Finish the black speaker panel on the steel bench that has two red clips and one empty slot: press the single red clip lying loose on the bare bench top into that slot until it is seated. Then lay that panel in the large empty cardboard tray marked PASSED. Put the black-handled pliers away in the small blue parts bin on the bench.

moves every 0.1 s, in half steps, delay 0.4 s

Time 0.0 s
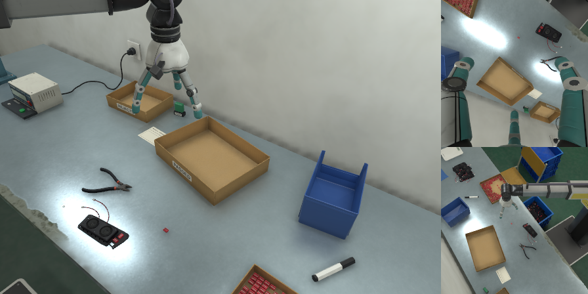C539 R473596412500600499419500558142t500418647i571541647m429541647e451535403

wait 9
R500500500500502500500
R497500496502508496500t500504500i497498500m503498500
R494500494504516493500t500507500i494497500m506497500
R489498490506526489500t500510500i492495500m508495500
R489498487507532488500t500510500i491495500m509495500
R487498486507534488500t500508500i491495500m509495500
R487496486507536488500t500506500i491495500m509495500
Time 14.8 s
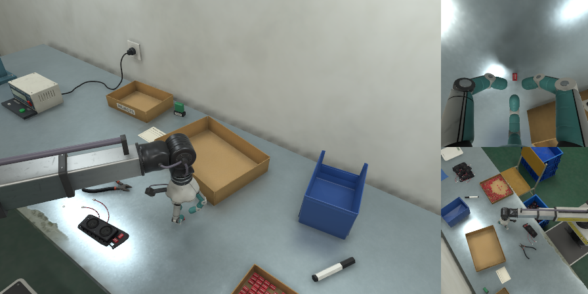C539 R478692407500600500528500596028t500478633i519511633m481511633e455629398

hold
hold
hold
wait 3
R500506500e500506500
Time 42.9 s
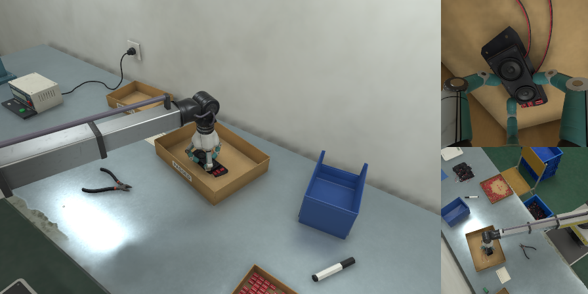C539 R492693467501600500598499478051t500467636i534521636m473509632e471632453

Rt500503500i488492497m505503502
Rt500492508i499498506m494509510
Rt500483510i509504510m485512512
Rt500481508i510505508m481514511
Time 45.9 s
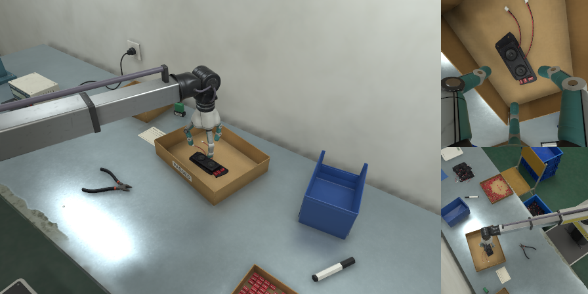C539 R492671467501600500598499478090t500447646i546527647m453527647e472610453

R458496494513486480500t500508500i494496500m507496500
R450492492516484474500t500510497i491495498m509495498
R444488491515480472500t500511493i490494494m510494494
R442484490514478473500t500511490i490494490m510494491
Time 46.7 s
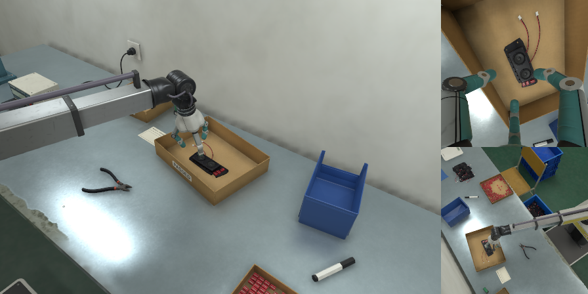C539 R482670466518598512598483490068t500459643i537521644m463521644e451610444

R411486489501470480500t500493503i499499498m501499498
R406492489497468485500t500496498i500500497m500500497
R403498487494466490500t500501497i501501499m499501499
R401502486492464494500t500505497
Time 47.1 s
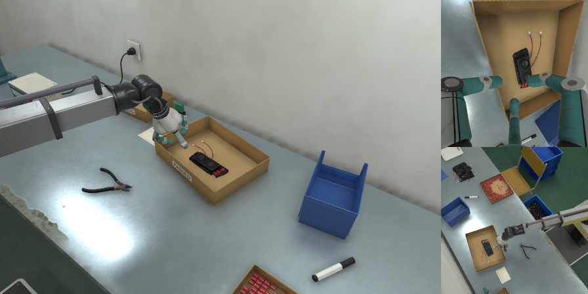C539 R468666464533591525593465505045t500471634i527516634m473516635e429610433

R401500486494464494500t500505498i492495496m508495496
R403498487497464494500t500499500i500499500m501500500
R404496485496466491500t500501500
R405494486494468486500
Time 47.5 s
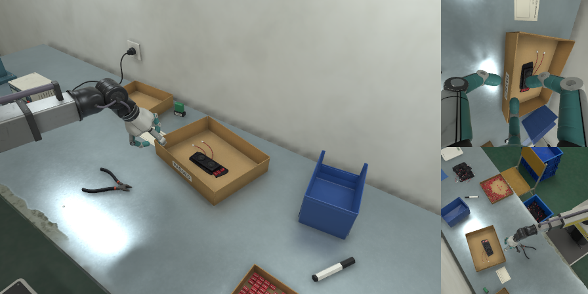C539 R448664462537587532585454527044t500468634i525514633m475514633e407610426

R413494488494472486500m498501500
R426496490493474487500
R442498494494480490500i500501500
R457498495495486493500
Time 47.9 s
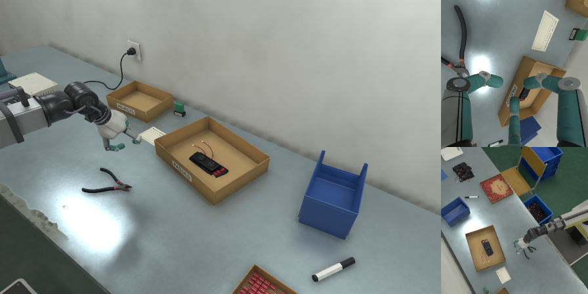C539 R427663459533587538572451550038t500471633i523513632m478513632e390610419

R477500497497492496500
R492500498
hold
hold
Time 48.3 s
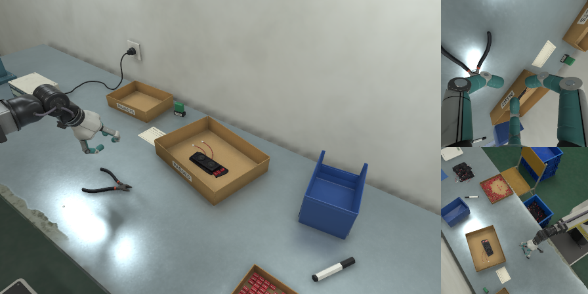C539 R411662457534585540556447564040t500472633i524513633m476514632e374610414

R504512502491500509500
R504522505483500516500
R506528506475500521500
R505528503472500524500
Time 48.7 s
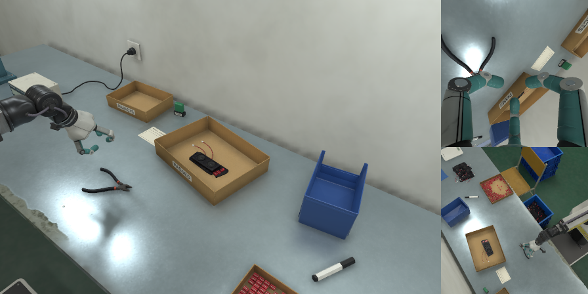C539 R408662456534585540553447567040t500472633i524514633m476514632e371610413

R506526501471502525500
R503520499472502524500
R501514498474500523500
R500508500475500521500
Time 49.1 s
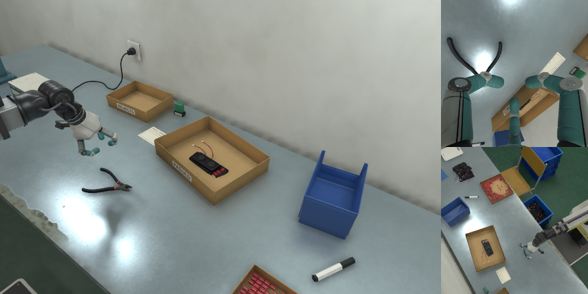C539 R408667457524593528558463573040t500472633i524514633m476514632e377610419

R502504501480500517500
R502502501485500512500
R501500498
hold
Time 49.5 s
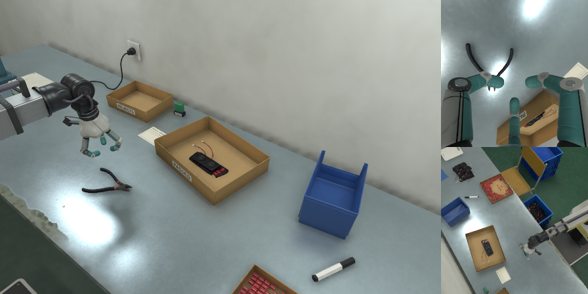C539 R408671456507599509563488577040t500472633i524514633m476514632e387610430

hold
hold
hold
hold
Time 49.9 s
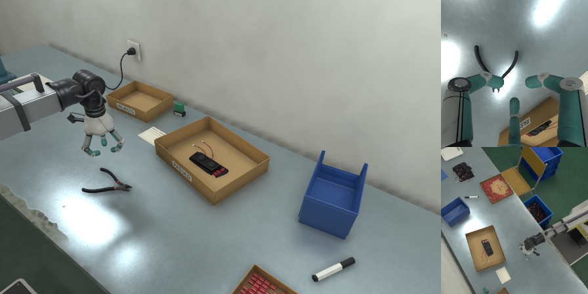C539 R408672456500600500563500577040t500472633i524514633m476514632e393610437

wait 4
R500506500e502506501
R500520500e502520501
R500538500e502536501
R500550500e502544501
R500560500e502546501
R500558500e502544501
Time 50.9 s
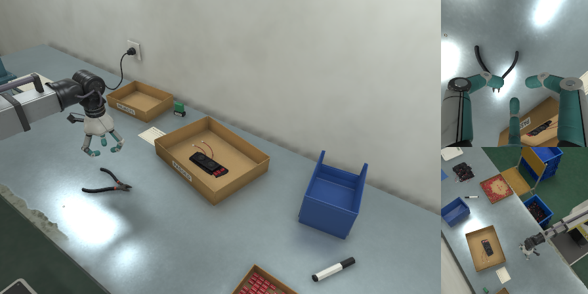C539 R408672456500600500563500577040t500472633i524514633m476514632e393610437

R500558500e502544501
R500558500e502544501
R500556500e502544501
R500556500e502544501
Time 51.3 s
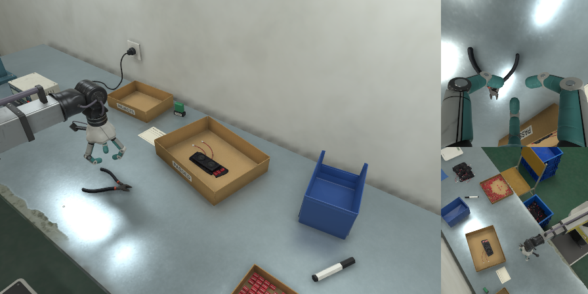C539 R408681456500600500563500577040t500472633i524514633m476514632e393619437

R500548500e502544501
R500532500e502534501
hold
R500500500
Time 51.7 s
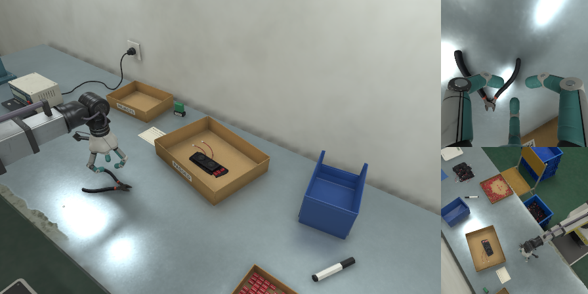C539 R408691456500600500563500577040t500472633i524514633m476514632e393629437

hold
hold
Rt500501500i499499500m501499500
Rt500505500i496497500m504498500
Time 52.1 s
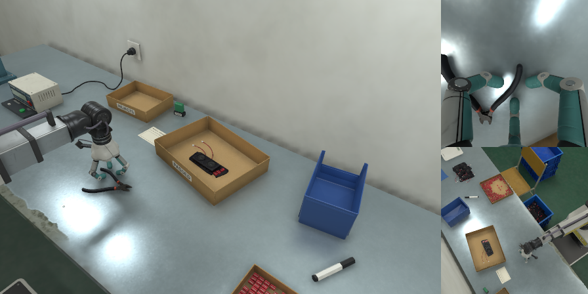C539 R408698456500600500563500577040t500472633i524514633m476514632e393636437

hold
Rt500504500i495497500m504498500
Rt500503500i495498500m504497500
Rt500503500i495498500m504497500
Rt500503500i495497500m504497500
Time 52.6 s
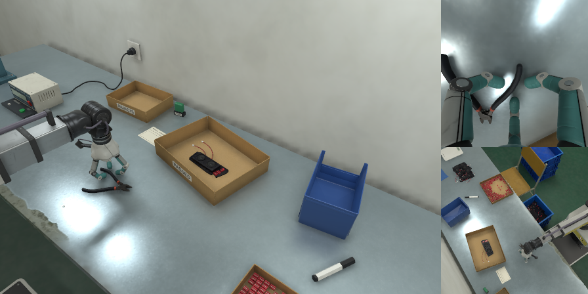C539 R408697456500600500563500577037t500474633i523513633m477514632e393636437

Rt500503500i496497500m504498500
Rt500504500i495497500m504498500
Rt500504500i495497500m504498500
Rt500504500i495497500m504498500
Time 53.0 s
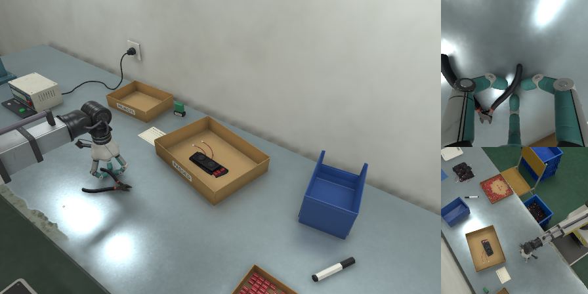C539 R408697456500600500563500577024t500479633i516510633m482510632e393636437

Rt500505499i499499499m504498500
Rt500500499m504498500
Ri501500499m504497500
Rt500505497i492495495m506496496
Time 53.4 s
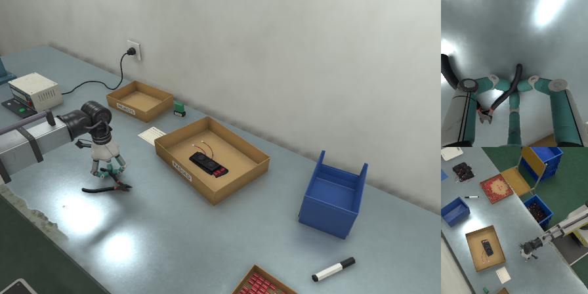C539 R408697456500600500563500577014t500484633i511507633m487508633e393636437

Rt500513492i484491488m512492488
Rt500518488i480488482m517489481
Ri484487485m515488484
Rt500518487
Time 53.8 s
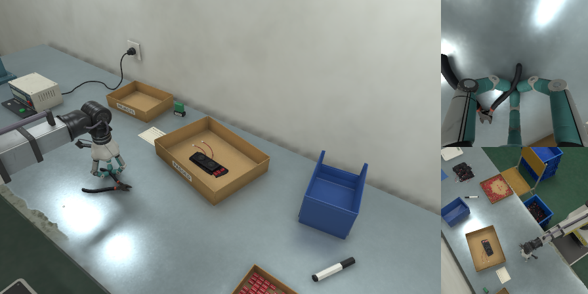C539 R408697456500600500563500577010t500484633i511507633m491506633e393636437

Ri486486485m515487484
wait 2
R500500500
R500492500t500517487i486485484m515486484e500492500
R500478500e500478500
R500464500e500464500
R500452500i487485485m514486485e500458500
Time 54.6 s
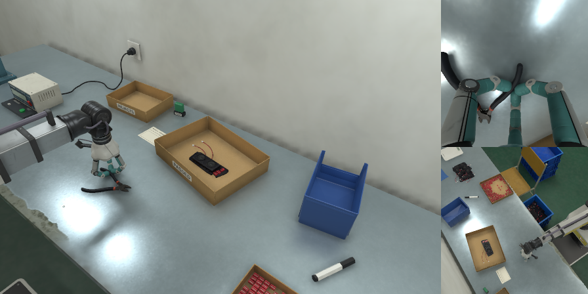C539 R408697456500600500563500578005t500486633i505507631m493506631e393636437

R500442500e502456501
R500442500e502454501
R500442500e502456501
R500440500e502456501
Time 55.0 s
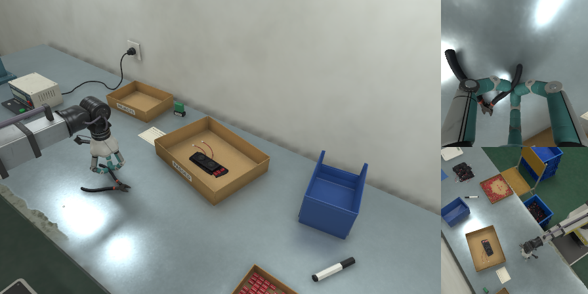C539 R408692456500600500563500578004t500485633i505506631m494506631e393632437

R500442500t500518485i488485486m513487486e502456501
R500440500e502456501
R500440500e502456501
R500440500e502456501
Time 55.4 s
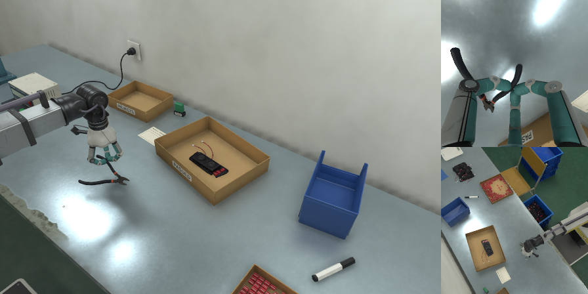C539 R408682456500600500563500577004t500485634i505506631m494505631e393622437

R500440500e502456501
R500440500t500519484i489484486m512486486e502456501
R500442500e502456501
R500450500e502456501
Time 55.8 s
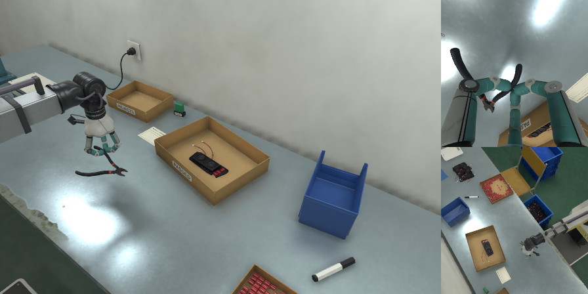C539 R408672456500600500563500577004t500485634i505506631m494505631e393612437

R500462500i490484487m511486487e502464501
hold
hold
hold
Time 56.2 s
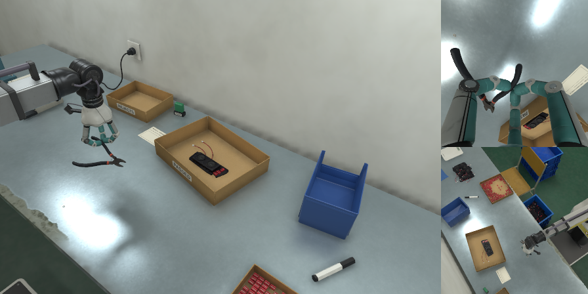C539 R408663456500600500563500577004t500485634i505505631m494505631e393602437

hold
hold
R525498495500506496500t500519483i491483488m510486488
R553498490504512488500
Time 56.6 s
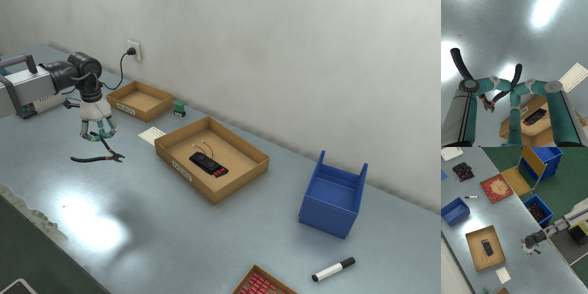C539 R409658456500600500563500577004t500485634i505505631m494505631e393597437

R581498484507518483500
R596496481508522480500
R606494479509524478500
R607490477509524478500i492483489m509487489
R606488479511524479500
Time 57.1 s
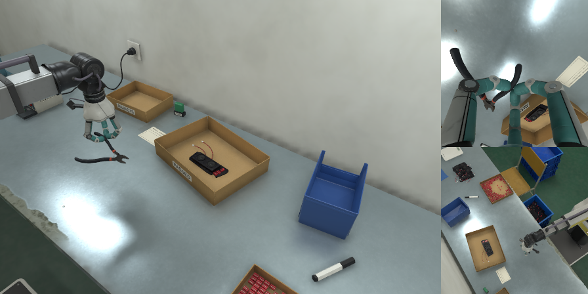C539 R414658455504600501566496575004t500485634i505505631m494505631e396597436

R606488479511524479500
R606486479513524480500
R606484479512522481500
R604484478514522482500t500520482i493483489m508486489
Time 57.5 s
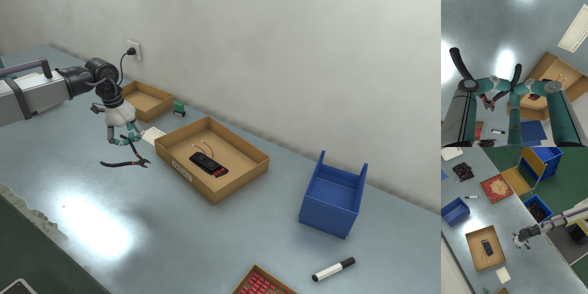C539 R436657451519598507576481562004t500484634i505505631m494505631e406597430

R604482478514522482500
R604482478516522483500
R606480479516522483500
R606482479516520486500
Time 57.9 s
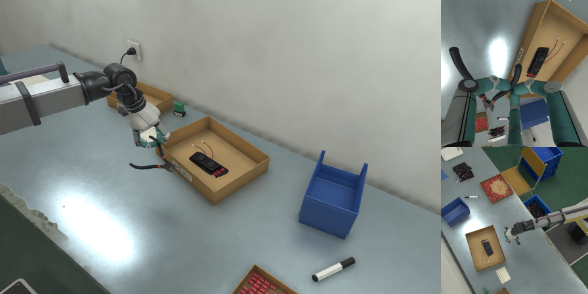C539 R457655447533594511581466547004t500484634i505505631m494504631e419597425

R606480479516520486500
R606480479516520486500t500521481i494484490m507486490
R603480480518520487500
R604480478518520487500
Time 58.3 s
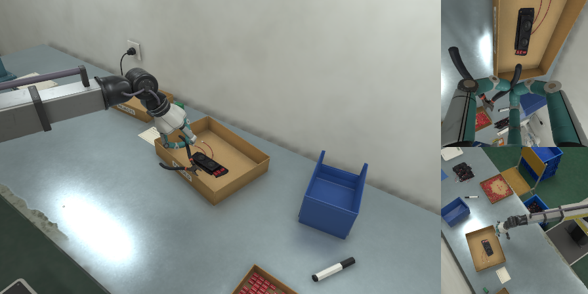C539 R483650442547587515583451527004t500484634i505504631m494504631e433597420

R606480479517520489500
R605480481519518490500
R606478479520518492500
R606480479520518492500
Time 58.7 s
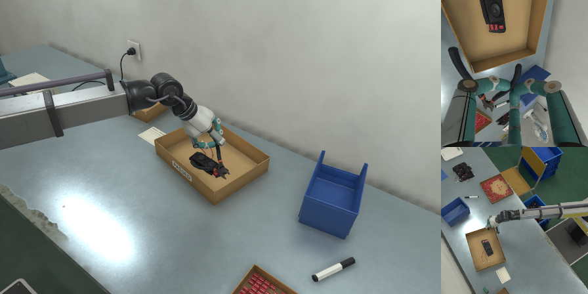C539 R506646438557580518580441507004t500484634i505504631m494504631e449597415

R606480479518516491500
R606482479520516492500
R607482477519516494500
R606484479520516497500
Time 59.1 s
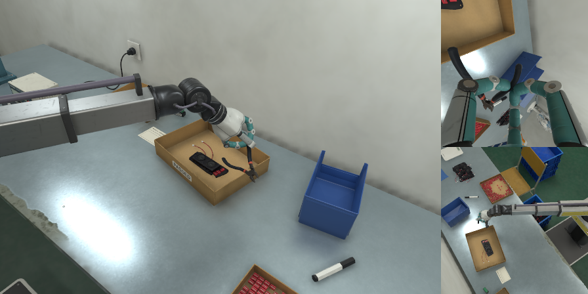C539 R529642434565573520576436488004t500484634i505504631m494504631e466597411

R606484479520516497500
R606484479520516497500
R606486479520516497500
R606488479521514500500
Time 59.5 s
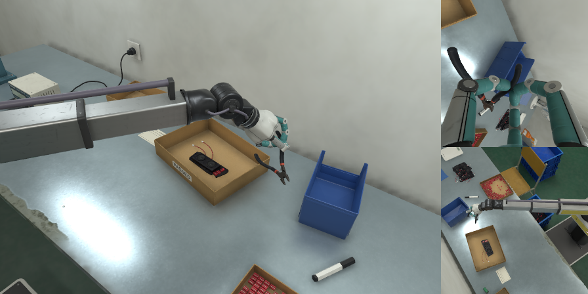C539 R552638429571567522570435469004t500484634i505504631m494504631e485597407

R605490481520514501500
R596492481517514502500
R580494486513512500500
R561494487512508499500
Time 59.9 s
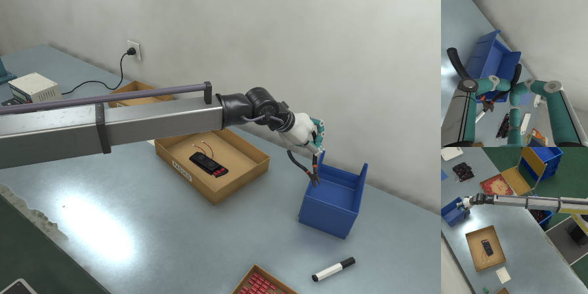C539 R575635425575562523564440452004t500484634i505504631m494504631e505597403

R544496489509506500500
R523496494
R507498499
Rt500521480i494484491
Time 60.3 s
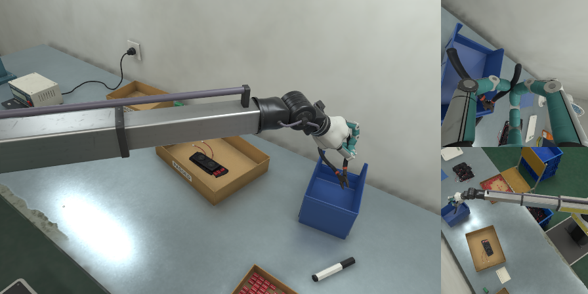C539 R596633421577559523559448439004t500484634i505504631m494504631e525597400

hold
hold
hold
hold
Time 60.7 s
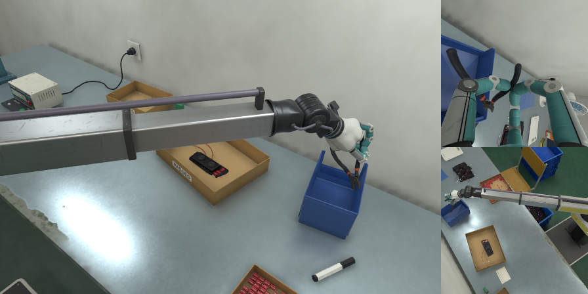C539 R602633420578558524557450435004t500484634i505504631m494504631e531597399

hold
R497498501
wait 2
R500500500
R500502500
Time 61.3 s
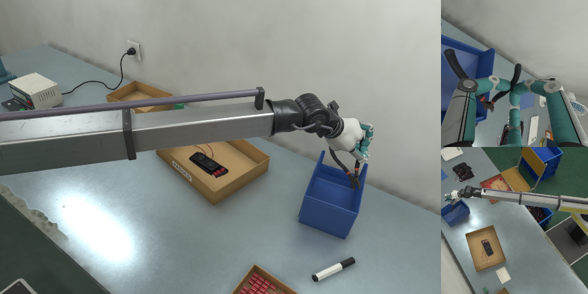C539 R602633420578558524557450435004t500484633i505504631m494504631e530597399

R500510500e501512498
R500524500e501526498
R500538500e501538498
R500550500e503542499
R498558499e504546500
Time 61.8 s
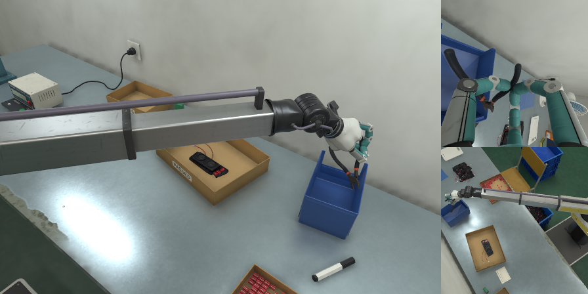C539 R602633420578558524557450435004t500484633i505504631m494504631e530597399

R498556499e504544500
R500550500e500544500
R500550500502500496500e502544501
R500550500e500544500
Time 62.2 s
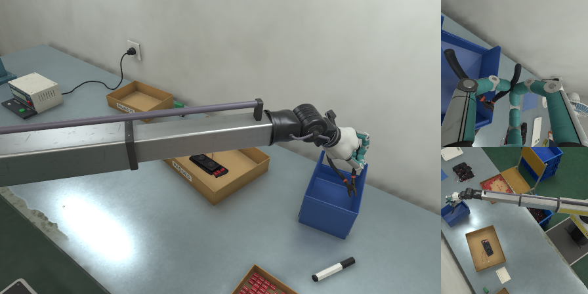C539 R602642420577559523558450435004t500484633i505504631m494504631e531604399

R500550500e500544500
R498550499e500544500
R498550499e500544500
R500550500t500522479i495484491m507486491e500544500
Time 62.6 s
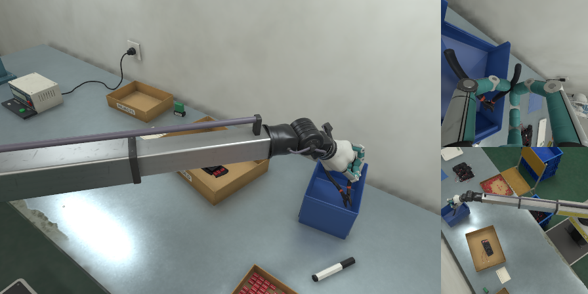C539 R602652420577560523558451435004t500484633i505504631m494504631e531614399

R500550500e502544501
R499548502e500544500
R497542501e496544500
R500530500e496536498
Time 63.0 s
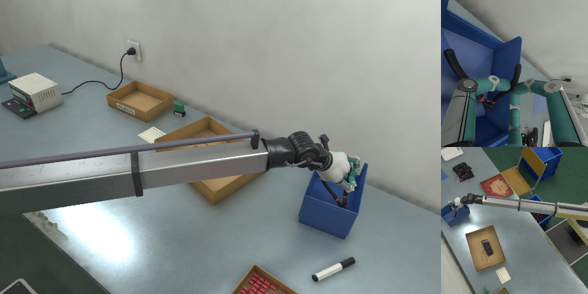C539 R602662420577560523558451435004t500484633i505504631m494504631e531624399

Re498518499
hold
hold
hold
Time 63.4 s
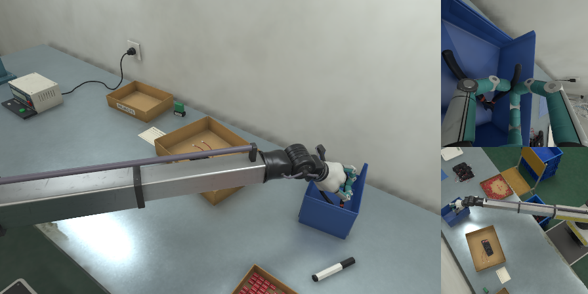C539 R602671420577559524557450435004t500484633i505504631m494504632e531634399

Rt500519482i495486492m506488491
Rt500509493i497495497m503495497
Rt500499500i500500501m500500501
Ri501500500m499500500
Rt500499500
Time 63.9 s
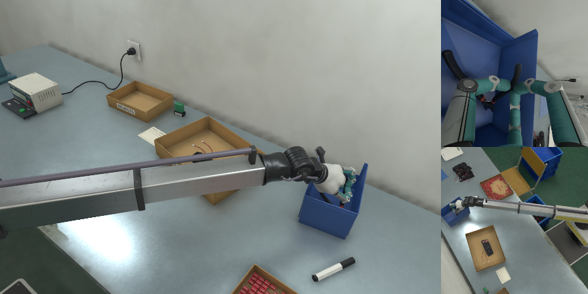C539 R602672420578558524557450435004t500484633i505504631m494504632e530636399

Rt500499500i501501499m500501499
Rt500497500i506503500m495503500
Rt500495500i509505501m492505500
Rt500493500i511506501m489506501
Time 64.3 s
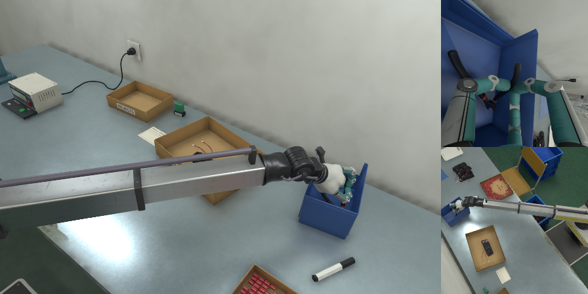C539 R602672420578558524557450435006t500483633i506504632m493504633e530636399

Rt500491500i511506500m489506500
Rt500492501i510505500m490505500
Rt500496500
Rt500500499
